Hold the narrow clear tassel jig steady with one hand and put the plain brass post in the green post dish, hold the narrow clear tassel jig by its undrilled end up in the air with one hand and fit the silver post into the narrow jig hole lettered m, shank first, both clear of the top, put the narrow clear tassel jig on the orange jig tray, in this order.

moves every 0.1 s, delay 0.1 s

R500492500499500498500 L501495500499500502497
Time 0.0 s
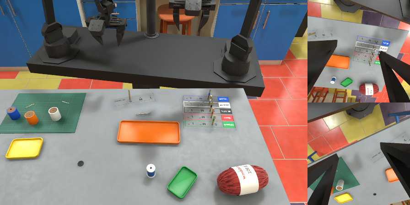C546 R458629454499600501599501484066 L534606442501600501599499483066

R500491498498496497500 L496500499497501502500
R500491495496491494500 L488508498494503503491
R501495489494482491500 L475519496489506505500
R502502483493473489500 L461530495485509506492
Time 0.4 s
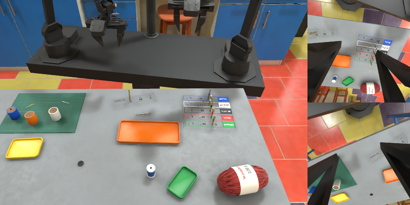C546 R459630453501600499600499494066 L530608441499600496598500481054

R504510479493467489500 L451539493481510508500
R505520477493464490500 L446544492479511508492
R505524476493463490500 L444545491478512509500
R506525475494462489500 L442544489478512509492
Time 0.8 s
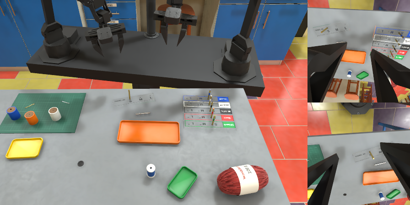C546 R460637446513599496593490536066 L514622439489596476595503470038

R505525474494463489500 L442543489478513509500
R504524474494463489500 L443543489478512509500
R505522474493463489500 L446543489478513508500
R507519474493463489500 L448544489478513508500
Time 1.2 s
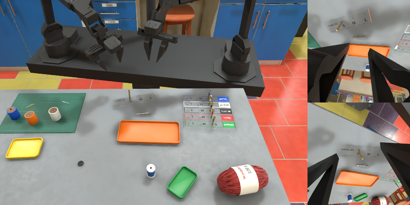C546 R462646438525597498565485575066 L496638435477587456590503457030

R507518474493463489500 L451541488480512508500
R508518473493462489500 L452535487482511508497
R507518472493462488500 L459526488485509507500
R505519472492463489500 L469517491489507505500
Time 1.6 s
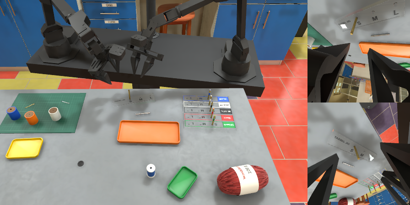C546 R463655430534594505522486596066 L481652431465574443585500448027

R505519472490466489500 L479507495493505504500
R506518472488469488500
R508514475488475489500
R508508480489483490500
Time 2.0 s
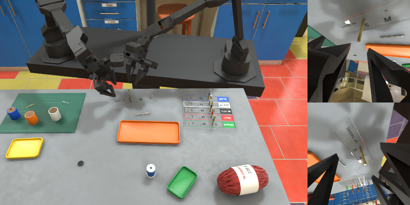C546 R464664423541591510483497598066 L478656430462571441583498445027

R506502487492490493500
R505496492
hold
hold
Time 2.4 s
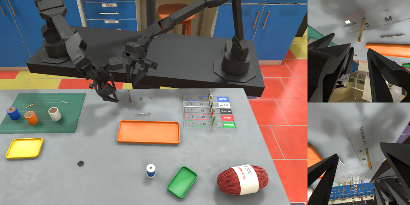C546 R465666420544589509474503596066 L477656430462571441583498444027

R503493496 L494491500498501503500
R504498497499500499500 L495494500496501504500
R505503499499499500500 L495498501493501505500
R507510500499499501500 L497504501488502506500
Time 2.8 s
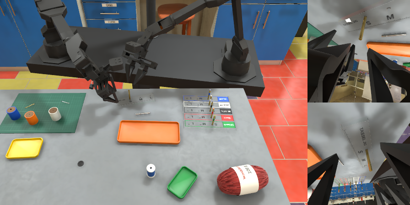C546 R465668420544589510474502596066 L477656429461568438584499445027

R508513501499499501500 L497509501484503508500
R508515502499499501500 L496510500481503508500
R507515503500499500500 L495510498481503508500
R505513502 L492505495484503506500
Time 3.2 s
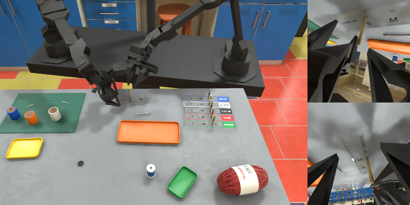C546 R466673421542590511473501596066 L477660429456555430584499446027

R504510502500499499494 L491501491488503505500
R504505502 L491498489
R504500501499500499460 L493498489
R504497501499500499460 L495496491
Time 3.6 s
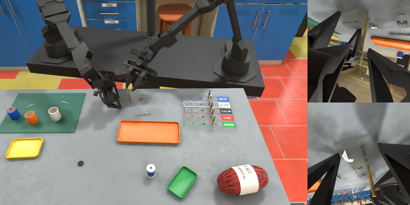C546 R467678422541590512472500596046 L474663428451545425583496444027

R503496501499500499490
R503496501499500499490 L494492497
R503496501499500499490
hold
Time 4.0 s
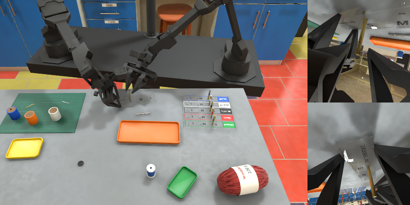C546 R467678422542590511472501596045 L474664426452545425583495444027

hold
L496491499500501503473
hold
R503496501 L496491498
L497491498499500502500
